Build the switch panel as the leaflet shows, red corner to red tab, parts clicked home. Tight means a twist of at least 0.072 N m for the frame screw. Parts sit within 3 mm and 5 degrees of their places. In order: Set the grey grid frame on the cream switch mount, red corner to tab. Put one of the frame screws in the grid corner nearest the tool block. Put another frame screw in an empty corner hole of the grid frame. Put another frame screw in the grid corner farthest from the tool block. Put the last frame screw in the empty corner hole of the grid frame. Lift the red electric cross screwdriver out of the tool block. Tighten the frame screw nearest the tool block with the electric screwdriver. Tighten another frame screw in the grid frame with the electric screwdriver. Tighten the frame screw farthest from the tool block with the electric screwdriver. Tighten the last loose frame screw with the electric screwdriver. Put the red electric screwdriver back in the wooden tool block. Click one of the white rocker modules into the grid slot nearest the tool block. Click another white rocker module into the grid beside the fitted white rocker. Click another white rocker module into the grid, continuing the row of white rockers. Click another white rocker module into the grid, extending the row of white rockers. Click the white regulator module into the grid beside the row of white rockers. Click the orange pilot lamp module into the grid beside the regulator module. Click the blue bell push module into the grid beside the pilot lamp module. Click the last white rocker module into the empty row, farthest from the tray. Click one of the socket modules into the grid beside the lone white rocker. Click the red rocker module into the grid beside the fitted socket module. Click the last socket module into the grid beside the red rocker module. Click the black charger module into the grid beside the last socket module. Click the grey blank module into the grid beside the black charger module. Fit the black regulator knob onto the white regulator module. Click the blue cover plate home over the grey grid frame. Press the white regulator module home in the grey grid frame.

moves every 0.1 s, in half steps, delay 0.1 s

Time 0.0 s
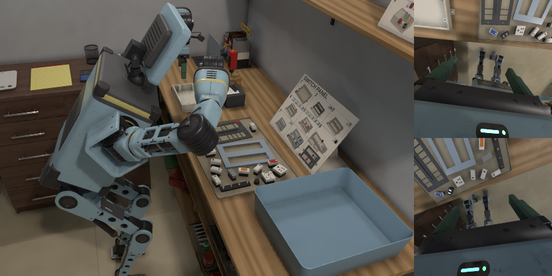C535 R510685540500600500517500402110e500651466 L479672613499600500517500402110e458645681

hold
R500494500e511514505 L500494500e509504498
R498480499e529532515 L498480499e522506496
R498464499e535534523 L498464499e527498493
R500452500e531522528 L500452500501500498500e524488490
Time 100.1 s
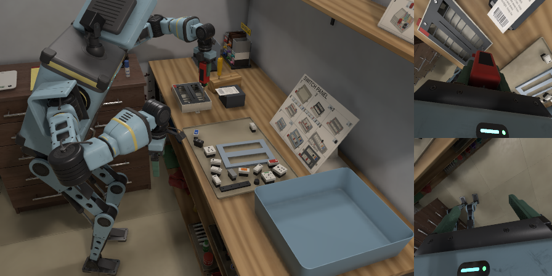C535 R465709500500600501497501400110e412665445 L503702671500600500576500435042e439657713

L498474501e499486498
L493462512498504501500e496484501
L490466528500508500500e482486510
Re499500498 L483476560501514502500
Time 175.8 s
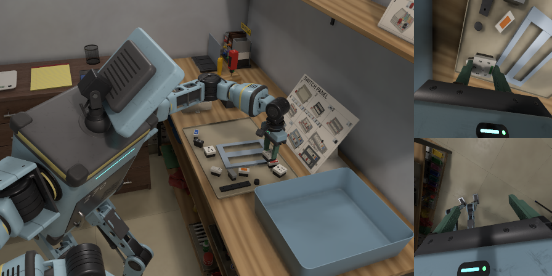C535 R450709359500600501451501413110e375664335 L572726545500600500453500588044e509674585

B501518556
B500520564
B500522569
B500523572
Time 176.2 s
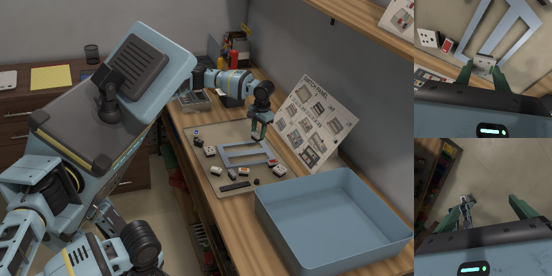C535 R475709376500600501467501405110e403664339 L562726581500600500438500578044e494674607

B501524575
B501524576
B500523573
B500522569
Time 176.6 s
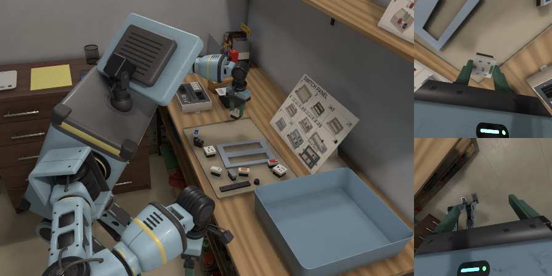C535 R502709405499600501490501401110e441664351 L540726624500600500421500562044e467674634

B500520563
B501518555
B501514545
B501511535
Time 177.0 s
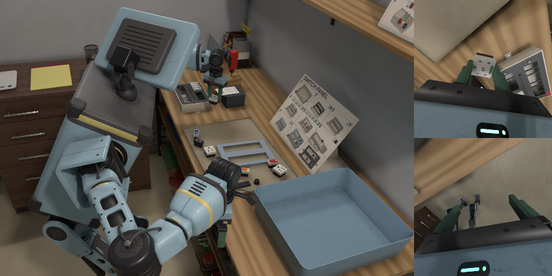C535 R518709432499600500508500400110e469664369 L515726654500600500411500546044e440674651

B500507523
L499498498 B500503511
hold
hold
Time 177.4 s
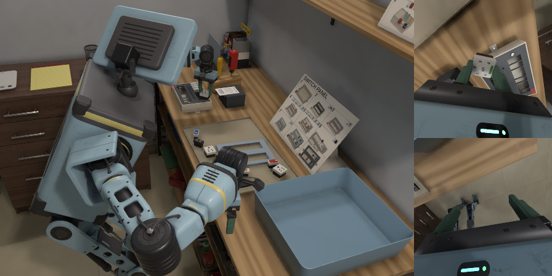C535 R522709441499600500514500401110e480664377 L505726663500600500409500541044e429674656

hold
hold
L496498511500496500500
L492494521500490500500
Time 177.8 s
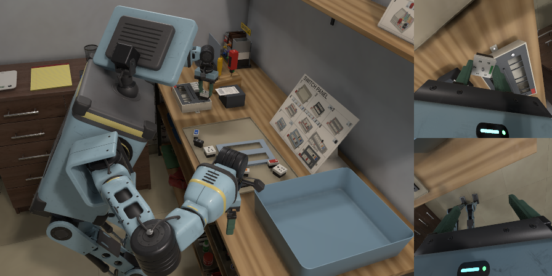C535 R522709440499600501514501401110e479664377 L506726662500600500409500541044e429674656

L487488539500474500500
L481484556500458500500
L477484571500446500500
L473486578500440500500
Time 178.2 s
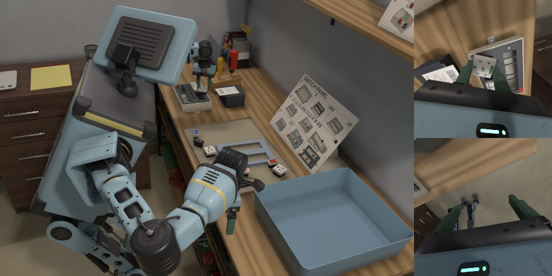C535 R522709440499600501514501401110e480664377 L503723673500600499402500518044e428674656

L474496575500442500500
L476510565502448499500
L486528543503464501500
L493538523501480502500
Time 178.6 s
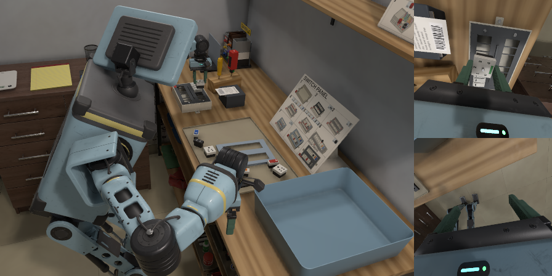C535 R522709440499600501514501401110e480664377 L497724688500600500403500476044e427674656

L497536508500490500500
L498526501
L499512498
L502504499
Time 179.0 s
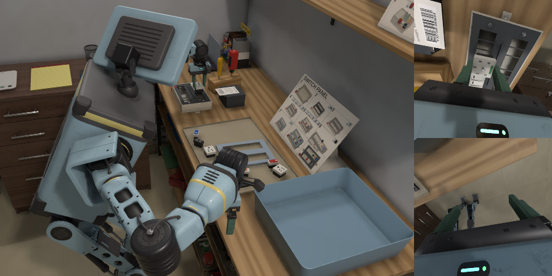C535 R522709440499600501514501401110e480664377 L497731690500600500405500470044e428675656

hold
L500500500
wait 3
L502498499
hold
hold
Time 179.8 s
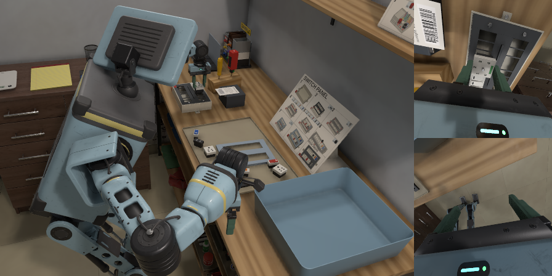C535 R522709440499600501514501401110e480664377 L497731690500600500405500470044e428675656

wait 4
L500506500
L500514500
L503520501
L503524501500502500500
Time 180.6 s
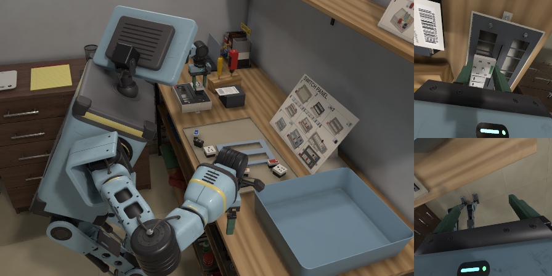C535 R522709440499600501514501401110e480664377 L497732690500600500405500470044e428676656

L500524500
L498522501
L500520500
L500518500
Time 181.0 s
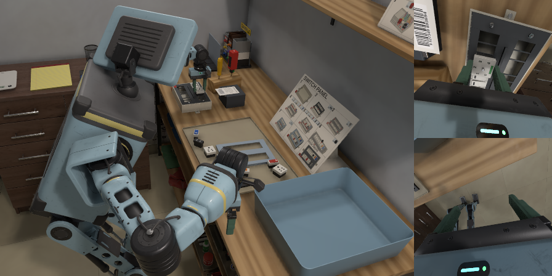C535 R522709440499600501514501401110e480664377 L498737690500600500404500471044e429677656

L500514500
L500510500
L500506500
hold
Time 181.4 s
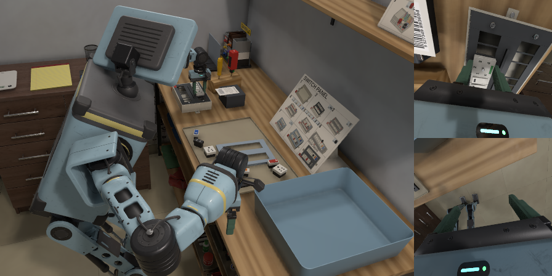C535 R522709440499600501514501401110e480664377 L498740690500600500404500471044e429677656

hold
L500518500
L500530500
L500530500
L500528500
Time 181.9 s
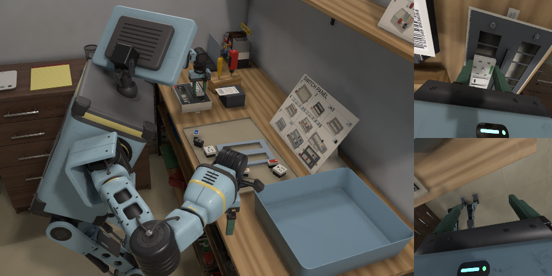C535 R522709440500600501514501401110e479664377 L498740690501600500404501470044e429678656

L500514500
L500500500
L500496500
hold
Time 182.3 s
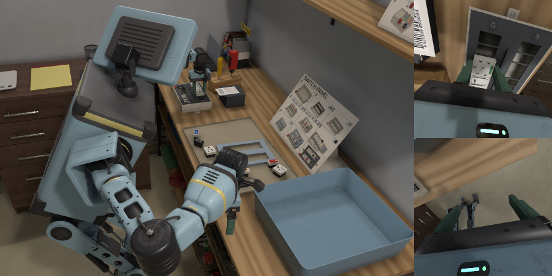C535 R522709440499600501514501401110e480664377 L498740690500600500404500470044e429678656

hold
L500498500
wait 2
L500498500500500500510
L500498500500500500507
hold
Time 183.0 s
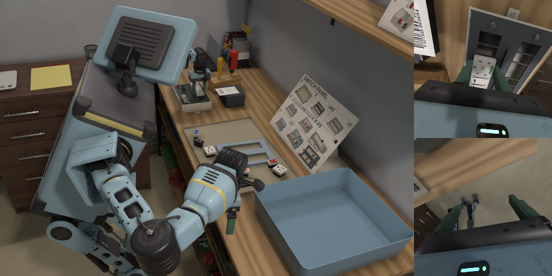C535 R522709440499600501514501401110e480664377 L498740690501600500405501470052e429678656

hold
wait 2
L499488498
L499474498
L503458492
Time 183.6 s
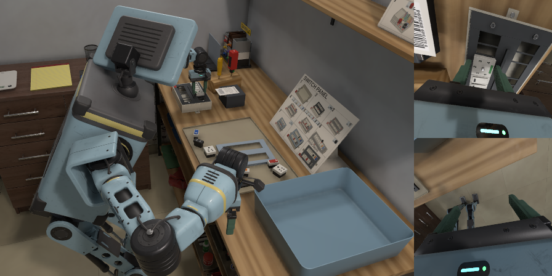C535 R522709440499600501514501401110e480664377 L498739690500600500404500470051e428677656

L507450477500500500503
L520454445500502500500
L532466414500506500500e501486502
L540480393500508500500
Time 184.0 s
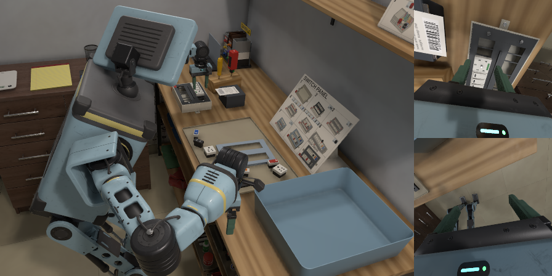C535 R522709440499600501514501401110e480664377 L499729684501600500404501471054e427675656

L541490381498510501500
L543500376498510501500
L543502376498508501500
L543504376498510501500
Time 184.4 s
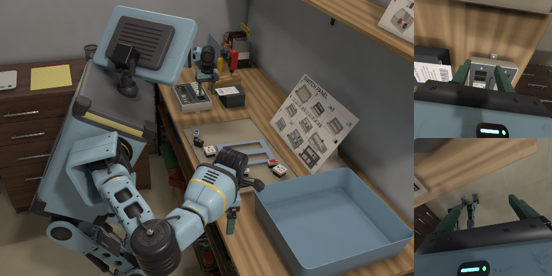C535 R522709440499600501514501401110e480664377 L508726658500600501402501478054e431675656

L543504376498510501500
L543502376499510498500e569506483
L544502378499510498500
L544500378498510501500
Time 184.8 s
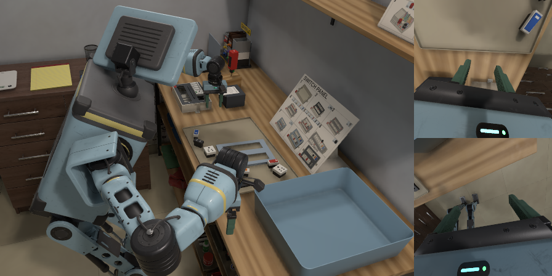C535 R522709440499600500514501401110e480664377 L517727630500600501401500485054e444677653

L543502376498508501500
L543502376499508498500
L543502376499510498500e587508449
L542502377498510501500e587504440
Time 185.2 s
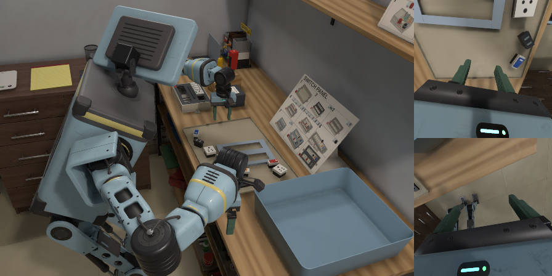C535 R522709440499600500514501401110e480664377 L526727603500600500400500492054e462681645

L542502378498510501500e584506432
L543502376500510500500e583506422
L543504376500510500500e578506415
L542504377499510498500e571502409
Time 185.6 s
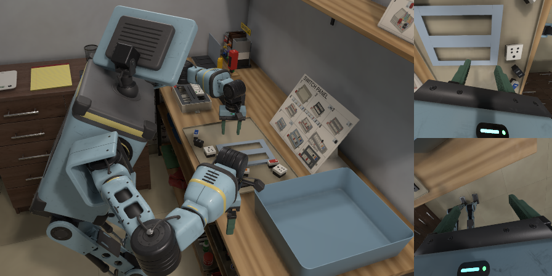C535 R522709440499600500514501401110e480664377 L535728576500600500400500500054e481682629

L541508379499508498500
L539516384499508498500
L535528397500508500500
L524542430
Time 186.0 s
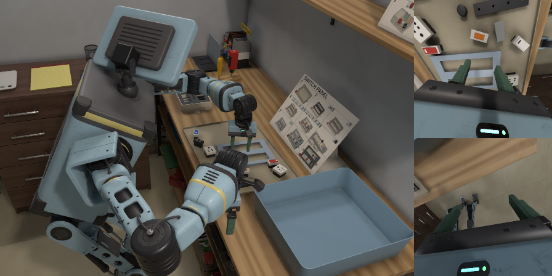C535 R522709440499600500514501401110e480664377 L544730549500600500400500506054e495683607

L513552461499502498500
L507546486
L501534497
hold
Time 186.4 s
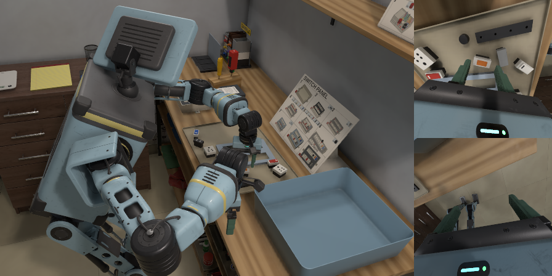C535 R522709440499600501514501401110e480664377 L548739538500600500400500509054e498687597

L501506502
L501500502
hold
hold
L500500500
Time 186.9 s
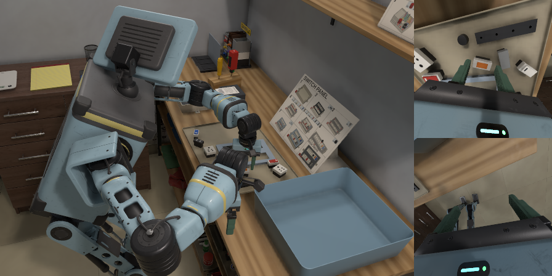C535 R522709440499600501514501401110e480664377 L548742538500600500400500509054e498689597

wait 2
L502506504
L503512507
L502520505
L501526502
L499522498
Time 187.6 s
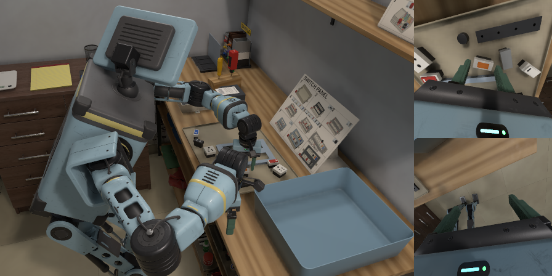C535 R522709440499600501514501401110e480664377 L548744539500600500400500509054e497690597

L500512500e500498500
hold
hold
hold
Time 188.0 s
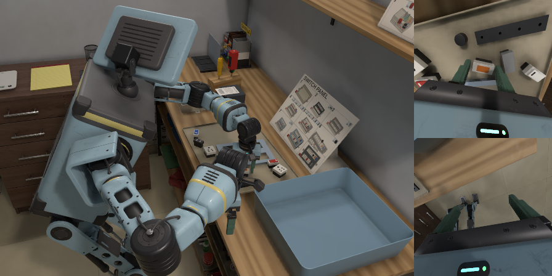C535 R522709440499600501514501401110e480664377 L548747539500600500400500509054e497690597

L500500500499500503460
L500500500499500503460
L499500498500500500460
L499500498500500500490
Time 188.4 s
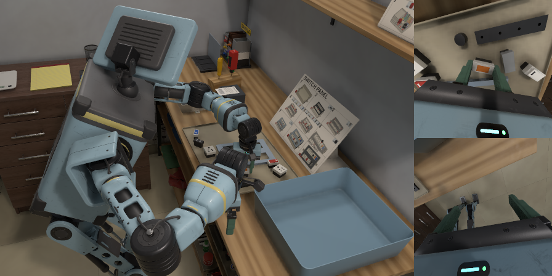C535 R522709440499600501514501401110e480664377 L548747539499600500400499508044e497691597

L500500500500500500490
L500500500500500500490
hold
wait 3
L500488500
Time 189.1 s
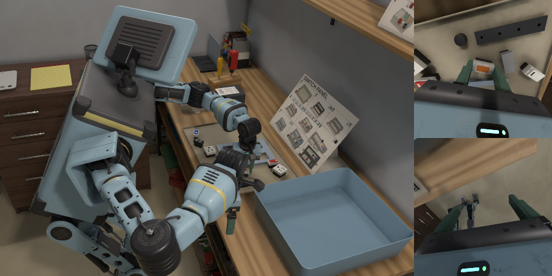C535 R522709440499600501514501401110e480664377 L548747539499600500400499508044e497691597

L500472500
L501448502
L498434505
L494434520500498500500
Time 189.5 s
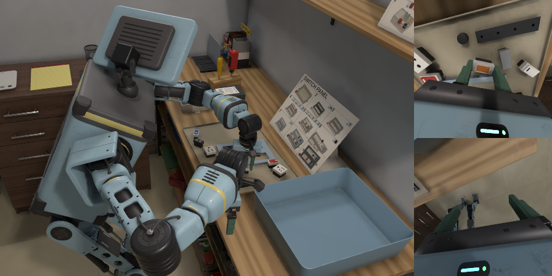C535 R522709440499600501514501401110e480664377 L548741539500600500400500509044e498688597

L486442543
L473456578500494500500
L463468604500492500500e456484594
L459480619500490500500e445488599
